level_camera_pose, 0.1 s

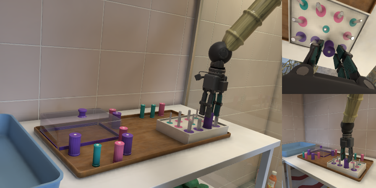R 304 258 1011, -1 100 1, 78 0 63, 42. Camera 372, 2 21 98, 99 -11 0
R576565503499600501578500563042

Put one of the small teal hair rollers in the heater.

R575558502499600501578500563042
